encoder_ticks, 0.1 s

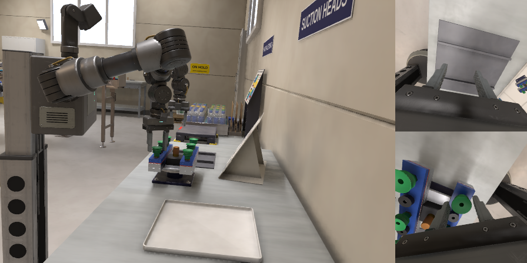R joints 112 17 -108 129 -68 10 88, 397 -122 149, 0 0 -100, -92 -38 0, 51. L joints 119 45 -125 98 -74 18 35, 529 390 167, 0 0 -100, 97 -25 0, 61. Torso joints 700. Base. Camera 328 -1397 450, 17 97 -18, 98 -16 7
3327,2246,825,3518,1269,2160,3047,51,3401,2562,625,3162,1207,2254,2444,61,700,0,0,2048

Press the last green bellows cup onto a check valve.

3327,2246,825,3517,1268,2163,3046,52,3400,2562,625,3161,1208,2253,2444,61,700,0,0,2048
